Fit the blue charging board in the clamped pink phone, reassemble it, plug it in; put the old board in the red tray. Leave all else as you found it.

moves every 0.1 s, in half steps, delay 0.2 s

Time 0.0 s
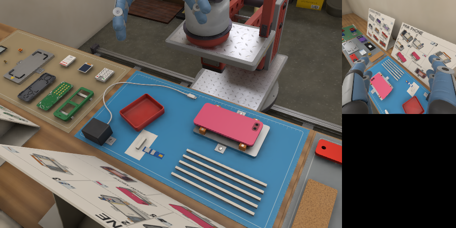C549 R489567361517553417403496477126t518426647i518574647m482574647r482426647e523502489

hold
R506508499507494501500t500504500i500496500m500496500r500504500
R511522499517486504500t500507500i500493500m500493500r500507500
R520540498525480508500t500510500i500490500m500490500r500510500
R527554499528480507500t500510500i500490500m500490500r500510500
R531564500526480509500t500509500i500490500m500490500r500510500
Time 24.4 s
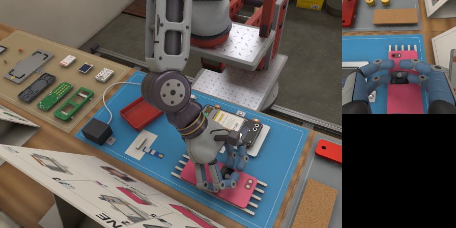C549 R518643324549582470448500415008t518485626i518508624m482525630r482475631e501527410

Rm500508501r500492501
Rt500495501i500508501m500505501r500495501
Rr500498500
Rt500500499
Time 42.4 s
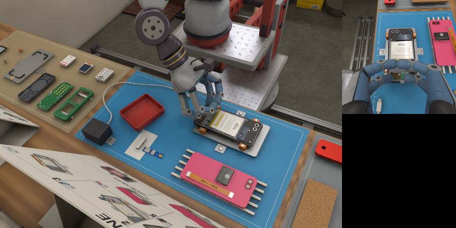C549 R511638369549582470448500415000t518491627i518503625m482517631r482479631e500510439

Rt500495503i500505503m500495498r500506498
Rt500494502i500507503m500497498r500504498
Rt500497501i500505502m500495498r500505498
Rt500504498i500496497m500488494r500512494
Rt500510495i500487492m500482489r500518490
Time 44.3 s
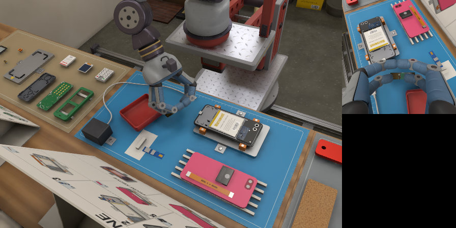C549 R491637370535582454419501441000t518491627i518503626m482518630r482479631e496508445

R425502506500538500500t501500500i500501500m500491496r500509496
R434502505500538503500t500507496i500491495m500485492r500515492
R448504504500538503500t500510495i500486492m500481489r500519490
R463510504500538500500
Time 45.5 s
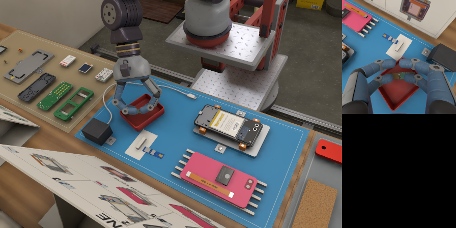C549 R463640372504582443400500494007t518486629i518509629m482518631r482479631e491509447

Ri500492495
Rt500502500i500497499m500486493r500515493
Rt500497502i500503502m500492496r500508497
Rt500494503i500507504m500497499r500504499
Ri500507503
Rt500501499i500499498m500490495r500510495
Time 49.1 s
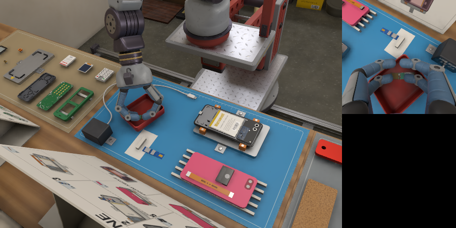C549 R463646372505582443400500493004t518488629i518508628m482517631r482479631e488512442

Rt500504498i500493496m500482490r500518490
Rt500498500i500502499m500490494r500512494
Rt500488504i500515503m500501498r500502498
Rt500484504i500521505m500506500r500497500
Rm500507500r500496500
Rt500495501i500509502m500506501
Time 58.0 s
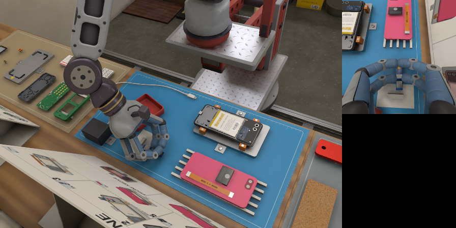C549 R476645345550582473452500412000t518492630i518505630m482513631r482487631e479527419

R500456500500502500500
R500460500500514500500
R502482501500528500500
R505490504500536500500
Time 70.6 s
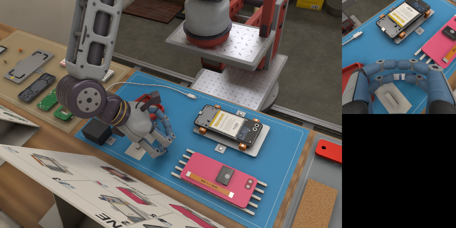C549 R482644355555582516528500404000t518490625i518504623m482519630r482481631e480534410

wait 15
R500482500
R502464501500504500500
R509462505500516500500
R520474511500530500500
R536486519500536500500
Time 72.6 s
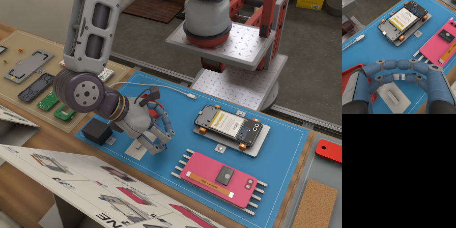C549 R482639355555582515526500403000t518490625i518504623m482519630r482481631e481532412

R551494526500538500500
R563498531500538500500
R566498533500540500500
R567498535500538500500
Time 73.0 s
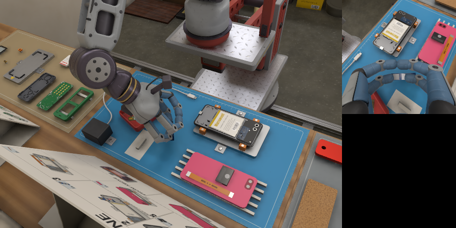C549 R490637359557582500500500400000t518490625i518504623m482519630r482481631e485524420

R569500533500538500500
R563500531500538500500
R552500528500538500500
R537506521500538500500
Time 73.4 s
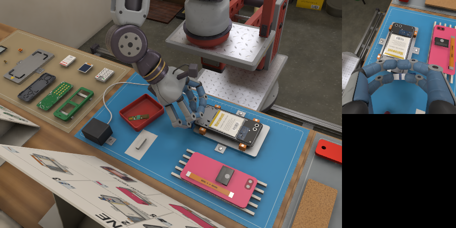C549 R504637365555582484473500404000t518490625i518504623m482519630r482481631e494515430

R525512513500536500500
R512512507500522500500
R505504504500508500500
hold
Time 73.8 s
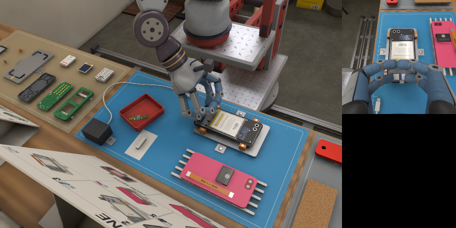C549 R511638369549582471449500414000t518490625i518504623m482519630r482481631e500510438

hold
R498500499500500500500
hold
R500500500
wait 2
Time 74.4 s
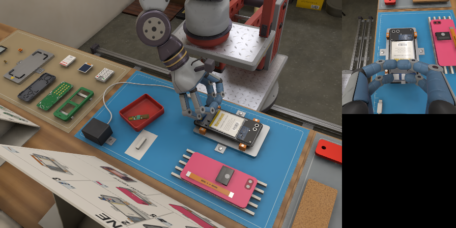C549 R511638369549582470448500415000t518490625i518504623m482519630r482481631e500510438

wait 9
R500504500
R498508499
R498510499
R500508500
R502508501
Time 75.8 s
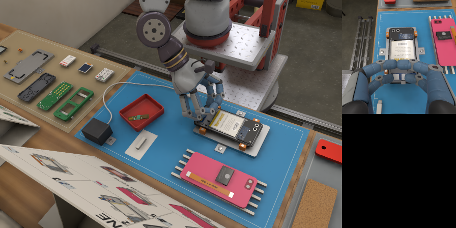C549 R511639369549582470448500415000t518490625i518504623m482519630r482481631e500510438

R500508500
R500508500
R500508500
hold
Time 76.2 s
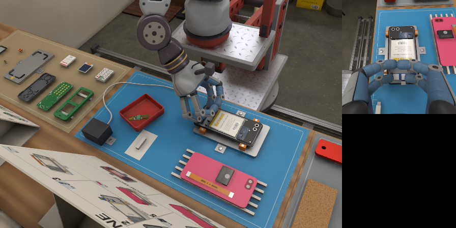C549 R511641369549582470448500415000t518490625i518504623m482519630r482481631e499511436

hold
hold
hold
hold
hold
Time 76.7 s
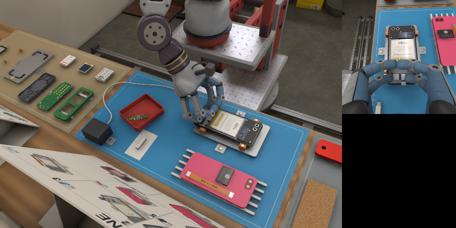C549 R511641369549582470448500415000t518490625i518504623m482519630r482480631e499511436

R500502500
R500500500t500497502i500504502m500488494r500513493
Rt500489505i500515505m500499498r500502497
Rt500484505i500522507m500508500r500493500
Rt500485504i500520505m500510500r500491500
R499498502m500510501r500491501
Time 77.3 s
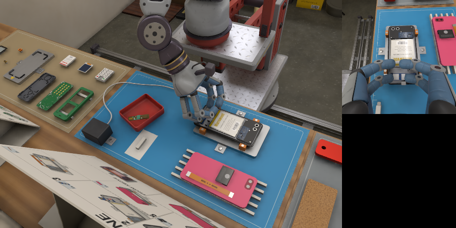C549 R511641369549582470448500415012t518483629i518512627m482519630r482480630e499511436

Rm500507501r500493501
Rm500504501r500497500
Rt500501499m500500501r500500501
Rt500501499
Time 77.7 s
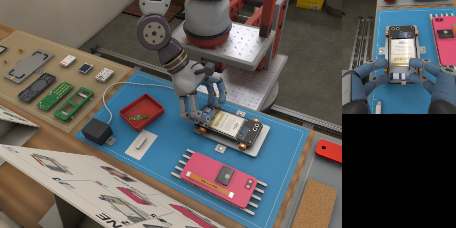C549 R511641369549582470448500415040t518471631i518528630m482529630r482471630e499511436

R500498497t500504499i500499500r500501500
R497486487503500505500t500507500i500495500m500496500r500505500
R493476474507500511500t500510500i500492500m500492500r500508500
R485480446510500516500t500509500i500489500m500489500r500510500
R477492418512500520500t500507500i500490500m500488500r500511500
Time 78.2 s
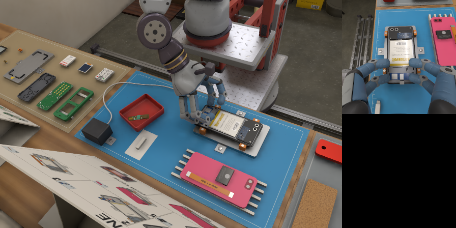C549 R511640368548583471448500415035t518475630i518527630m482528631r482473631e500511437

R472500402513500521500i500495500m500495500r500505500
R470500398513500521500t500498500i500497500m500495500r500504500
R470500395513500521500t500499500r500502500
R472500396511500522500t500497500m500499499r500501499
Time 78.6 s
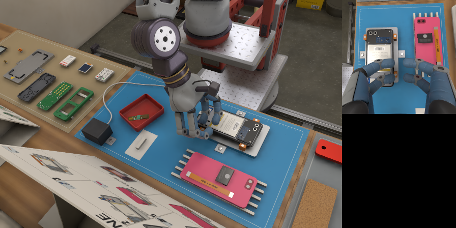C549 R507637354537590478448500415015t518485631i518516630m482516631r482484631e502513431

R472506405511500522500t500503498i500494498m500494497r500506497
R477512418512500520500t500501500i500499500m500499500r500501500
R486522447510502519500t500502500i500498500m500498500r500502500
R495530478507502516500t500501501i500502501m500502501r500498501
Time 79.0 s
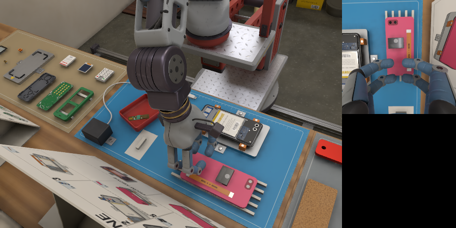C549 R500638333523597487448500415014t518483630i518514630m482514630r482486630e502522416

R499522494505500509500
hold
hold
hold
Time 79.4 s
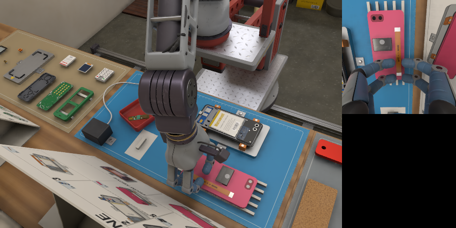C549 R498643326512599493448501415012t518486631i518513630m482513630r482487630e504529408

R499504502
R499508502
R499512502
R499512502500498500500
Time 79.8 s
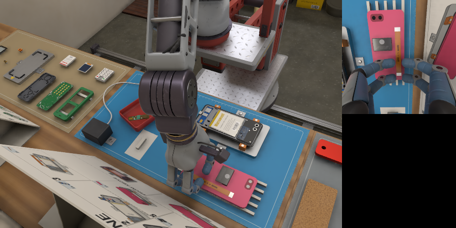C549 R498643326512599493448500415012t518486631i518514630m482514630r482486630e504529408

R499510502
R500508500
R500506500
R500506500
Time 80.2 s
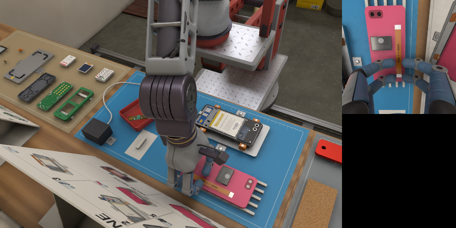C549 R498645326512599493448500414012t518486631i518514630m482514630r482486630e503530407

R500506500
R500508500
R500508500
R500500500m500501501r500500501
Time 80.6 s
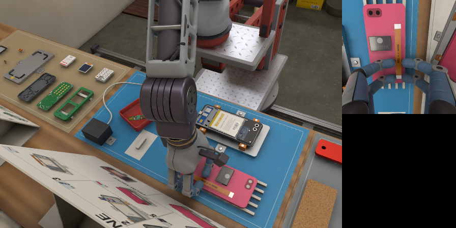C549 R498647326512599493448500414012t518486631i518514630m482513630r482486630e503530406

hold
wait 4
R502500501t500503500i500497500m500497500r500503500
R502498501t500505500i500495500m500495500r500505500
R500498500t500505500
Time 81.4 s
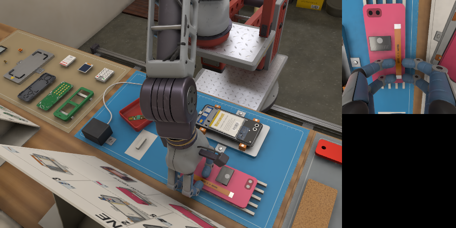C549 R498647326512599493448500414012t518486631i518514630m482514630r482486630e503530406

R500496500t500504500i500495500m500500501r500501500
R500496500t500504500i500495500m500501499r500500499
R500496500i500495500m500501499r500500499
R500496500t500504500
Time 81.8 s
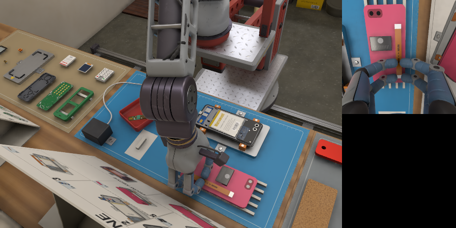C549 R498646326512599493448500414002t518491631i518509630m482511631r482489631e503530406

R500492500t500501499i500497498m500495499r500504499
R500488500t500501498
R498488499t500501498i500497498m500495499r500504499
R498492499i500497498
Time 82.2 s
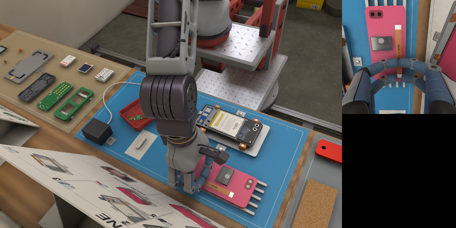C549 R498645326512599493448501414000t518494631i518506631m482511630r482489630e503530407

hold
hold
Rr500501500
hold
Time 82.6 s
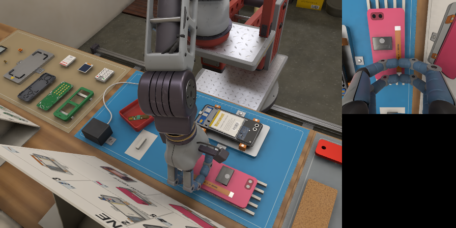C549 R498643326512599493448500414000t518493630i518506630m482507629r482493630e503529408

R502498501t500500499i500500499m500501500r500499500
Rt500496500i500505500m500504501r500496501
Rt500494500i500508500m500506501r500494501
Rt500494501m500506501r500494501
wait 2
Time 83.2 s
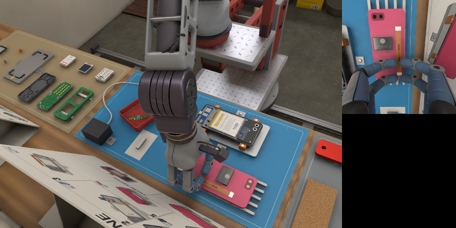C549 R498643326512599493448500414004t518489630i518509630m482510630r482490630e503529408

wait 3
R500502500
R500506500497498500500
R498510499
R498512499
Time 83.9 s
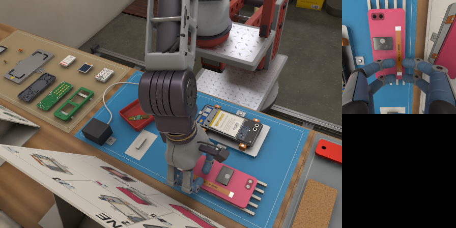C549 R498643326512599493448500414012t518486631i518514630m482514631r482486631e503529408

R500512500
R502508501
R500506500
R500508500
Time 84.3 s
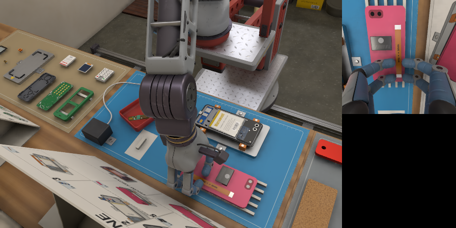C549 R498646326512599492449499414012t518486631i518514630m482514631r482486631e503529407

R500508500
R500506500
R500500500
hold
hold
